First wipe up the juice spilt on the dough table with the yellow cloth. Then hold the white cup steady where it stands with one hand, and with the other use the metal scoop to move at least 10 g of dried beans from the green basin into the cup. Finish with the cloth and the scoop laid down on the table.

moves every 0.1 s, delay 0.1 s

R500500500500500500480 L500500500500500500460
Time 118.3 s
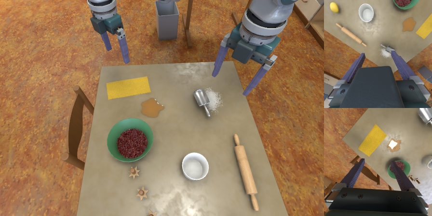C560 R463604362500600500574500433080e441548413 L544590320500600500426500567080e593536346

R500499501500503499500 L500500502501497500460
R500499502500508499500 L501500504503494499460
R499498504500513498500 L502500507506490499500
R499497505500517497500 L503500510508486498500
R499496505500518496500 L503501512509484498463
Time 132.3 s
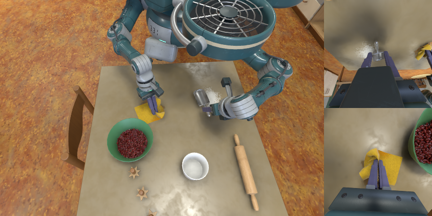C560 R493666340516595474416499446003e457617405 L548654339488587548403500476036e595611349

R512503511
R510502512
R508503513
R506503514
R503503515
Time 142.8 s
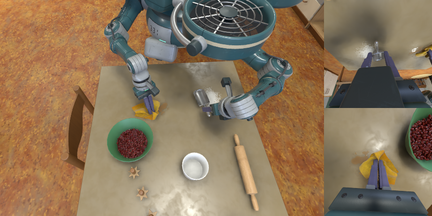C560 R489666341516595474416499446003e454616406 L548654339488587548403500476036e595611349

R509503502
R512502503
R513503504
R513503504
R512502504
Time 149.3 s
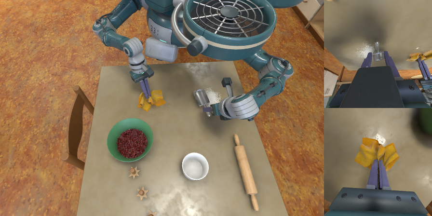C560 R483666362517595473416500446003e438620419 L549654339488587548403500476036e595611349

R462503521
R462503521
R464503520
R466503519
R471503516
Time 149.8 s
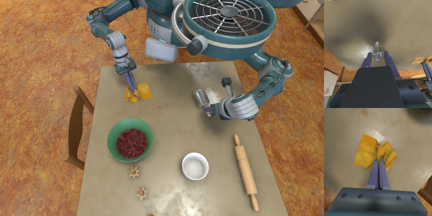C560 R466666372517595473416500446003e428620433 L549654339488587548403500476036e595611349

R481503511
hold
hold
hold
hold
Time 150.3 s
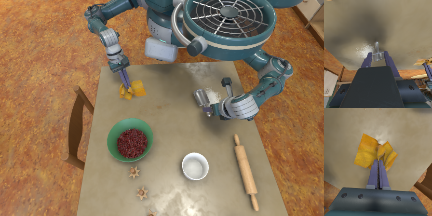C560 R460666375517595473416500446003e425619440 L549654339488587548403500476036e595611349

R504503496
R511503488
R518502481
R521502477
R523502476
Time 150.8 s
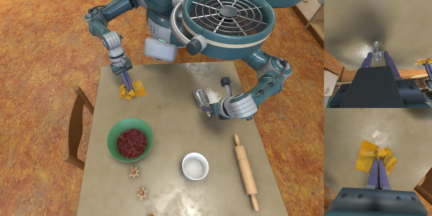C560 R464666370516595475416500446003e427619434 L548654339488587548403500476036e595611349

R522502477
R521502478
R521502478
R522502477
R522502477
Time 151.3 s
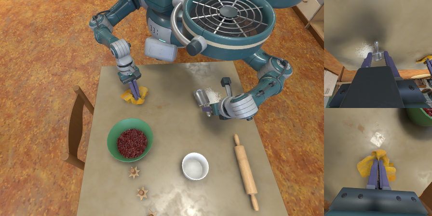C560 R473666359516595475416500446003e435619422 L548654339488587548403500476036e595611349

R522502477
R522502478
R521502482
R519502488
R516502494
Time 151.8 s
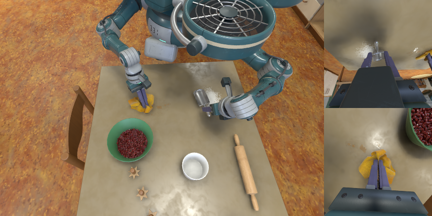C560 R483666349516595475416500446003e445617412 L548654339488587548403500476036e595611349

R515502498
R514502500
R515502501
R515502502
R515503502
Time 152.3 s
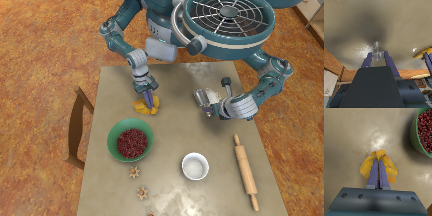C560 R489666347516595474416499446003e449617409 L548654339488587548403500476036e595611349

R514503502
R514503503
R515502504
R516502504
R515503505
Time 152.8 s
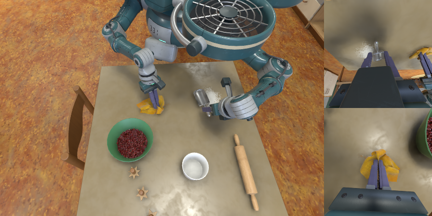C560 R495666348516595474416499446003e452617407 L548654339488587548403500476036e595611349

R514503505
R510503505
R507503504
hold
hold
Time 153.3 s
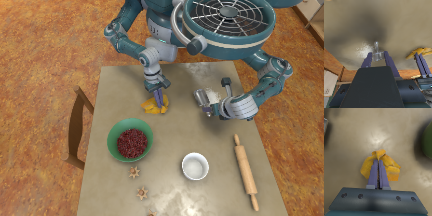C560 R499666349516595474416499446003e453617406 L548654339488587548403500476036e595611349

hold
R506503503
R510503505
R513502506
R514503506
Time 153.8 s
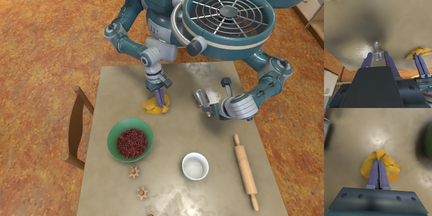C560 R501666349516595474416499446003e454617406 L548654339488587548403500476036e595611349

R510503505
R504503504
R498502503
R493503502
R488503501
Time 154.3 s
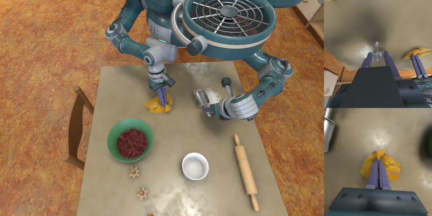C560 R503666350517595474416500446003e455617406 L549654339488587548403500476036e595611349

R485503500
R484503501
R484502503
R485502506
R485503508
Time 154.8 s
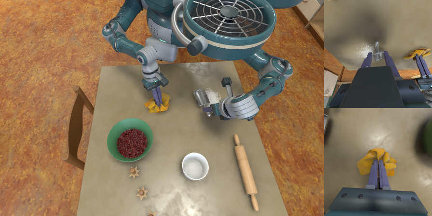C560 R497666351517595474416500446003e451618408 L549654339488587548403500476036e595611349

R485503509
R485503510
R479503513
R473503517
R467503521
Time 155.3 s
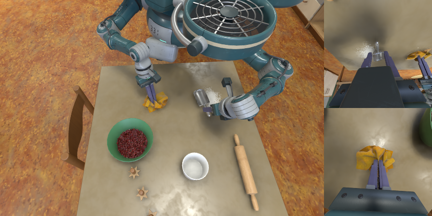C560 R489666356517595473416500446003e444618413 L549654339488587548403500476036e595611349

R465503522
R464503523
R465503523
R465503523
R465503523
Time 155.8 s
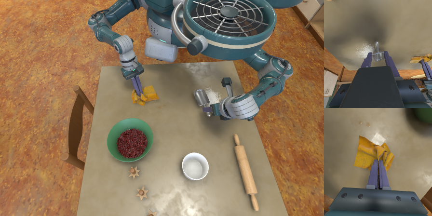C560 R474666366517595473416500446003e432619426 L549654339488587548403500476036e595611349

R466503522
R469503520
R478503515
R489503508
hold
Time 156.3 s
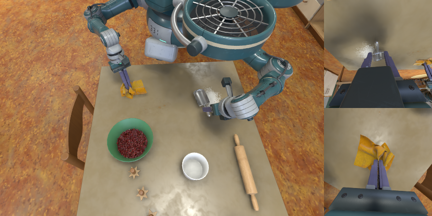C560 R461666375517595473416500446003e425618439 L549654339488587548403500476036e595611349

hold
R500500501500500500500
hold
hold
hold
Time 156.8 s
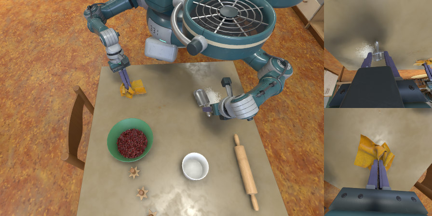C560 R461666375517595473416500446003e425618440 L549654339488587548403500476036e595611349

hold
R500500500500500500533 L499509504
L499518507501500499500e502504503
L499521509e503503504
R500499500 L499518506
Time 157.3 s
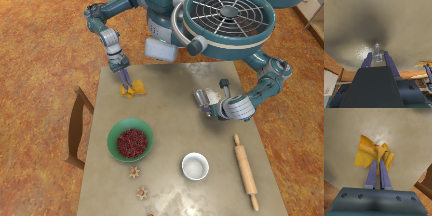C560 R461666375517595473416500446013e425618440 L548658341489586549403501476036e595613349

R500493500499498498500 L498516504
R501486499497495495500 L499514503500500500464
R502477499495493492500 L499508502
R503473498495492491500 L499503501
R504473498495493492500
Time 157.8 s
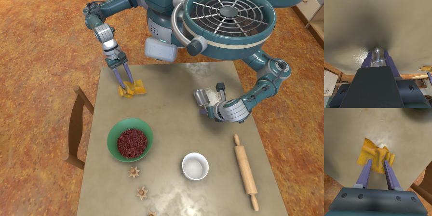C560 R461659375526592470420503440036e424617442 L548665343489586549403501476036e596614350

R504478498496494493500
R502487499497496496500
R501496500499498498500
R500500500
hold
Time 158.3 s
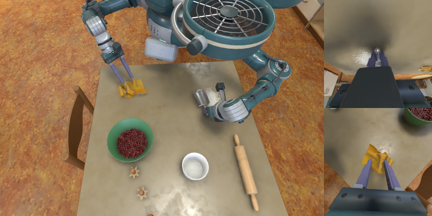C560 R462652374535588468425506434036e423615444 L548665343489586549403501476014e596614350

hold
hold
Le499509502
hold
R501500500 L499498500500501501500e498512502
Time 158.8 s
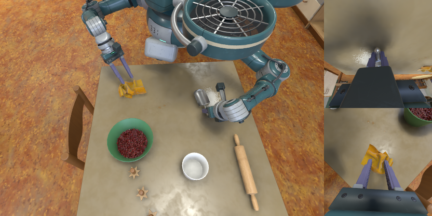C560 R462652374535588468425506434036e423615444 L548665343489586549403501476014e596615351

R503500498498498497500 L498488500499502501500e497503498
R506499496496495494500 L495477499498504501500e497493494
R506499496496494493500 L491480499497506501500e496482490
R505499496496495495500 L487490500498507501500e496476489
R504500497497496496500 L486497500498508501500e493476488
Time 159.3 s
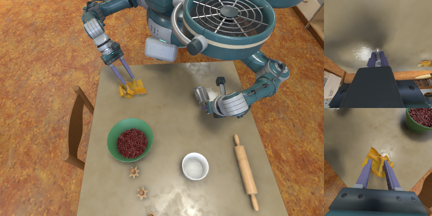C560 R464651373543584466430508429036e423617444 L545658343491588547401499483014e594615349

R504500498497497496500 L487499500498507501500e491491490
R505499497497496495500 L484499500497509502500e486513490
R507498496496494493500 L477500500496513502500e477528487
R508498495494492491500 L470500500494518502500e466528482
R509498494493491490500 L467500499494520502500e462519481
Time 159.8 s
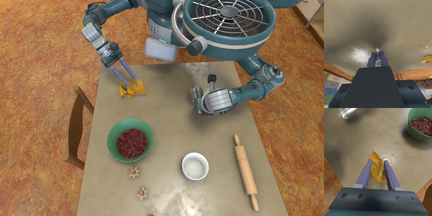C560 R467651371554577465437509423036e424620444 L537658343497590544400496501014e588614344

R509498494494491490500 L469500499494520502500e464510483
R510498495494492490500 L472500499494519502500e466501485
R510498495494492490500 L475500499495520501500e470496487
R509498495493492490500 L476500499496520501500e472494489
R509498495494491491500 L478500500496519501500e471492490
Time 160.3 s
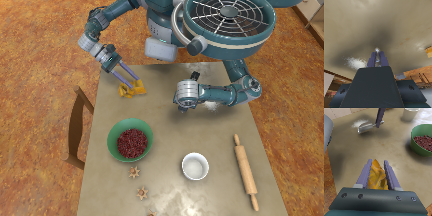C560 R472650368571562466450510414036e426625443 L522658343509594534407496536014e570619336

R509497495494491491500 L480500500496519500500e473491492
R510497495494491490500 L482500499497520500500e475492494
R509498495493492490500 L483500499498521500500e475491495
R509498495493492490500 L485500499498520499500e476490496
R508497496494492491500 L487500500498520498500e478489497
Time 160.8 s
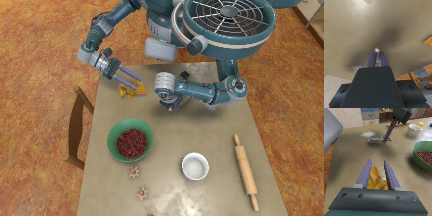C560 R476649366584546472465506406036e430629438 L513658343519595524425499566014e556615333

R509497496494492491500 L489500500498520498500e479489498
R507498496495492492500 L491499499499520498500e482490499
R506499497496494493500 L493499499500520497500e483491500
L495499499500520497500e482492501
R501500500499499499500 L496500500500520497500e484490501
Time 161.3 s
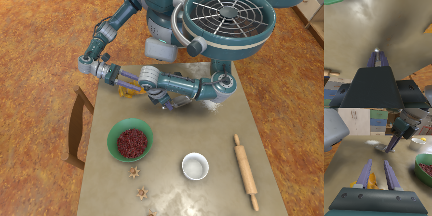C560 R480648364593531479478501402036e435632431 L508658343530594513453503588014e545610332

L498500500500520496500e486486501
L500500499501520495500e487483501
L502499499502519495500e489482501
Re499500500 L504499499502519495500e491483502
L506499499502519495500e493483502
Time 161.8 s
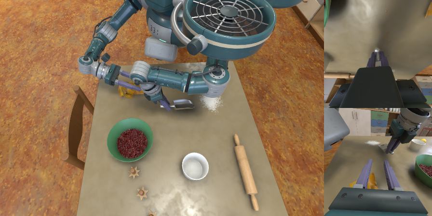C560 R480647364593531480479500402036e436632430 L508658343540592502485504599014e539603333

L506500499502519494500e491485503
L506500499502518494500
L506503499502517494500
L505508499502512496500e496500501
L503513500501507497500e496501501
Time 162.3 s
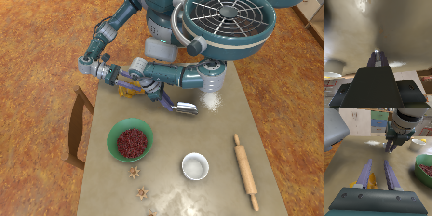C560 R480648364593531480479500402036e435632430 L511658342548587491517501599014e535598334

L501516500500504499500e496501501
L500516500e497500501
hold
L500503500
hold
